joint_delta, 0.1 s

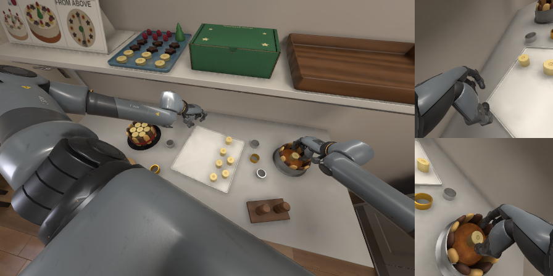R joints 40 64 -64 107 49 -38 27, 587 -180 86, 2 -1 -100, 82 57 1, 23, tips 17 19 124, 26 73 125, 6 44 75, -13 40 66. L joints 21 94 -58 124 34 -27 57, 490 320 106, 0 -1 -100, -97 26 0, 19, tips 17 -22 108, 26 -71 109, 6 -44 75, -13 -40 67. Torso joints 737. Base. Head 30 56. Camera 112 36 660, 48 28 -83, 50 -87 0

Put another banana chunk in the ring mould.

R495506515535470466552499t500500500i500500500m500500500r500500500 L500500500500500500500501t500500500i500500500m500500499r500500499 B500500500
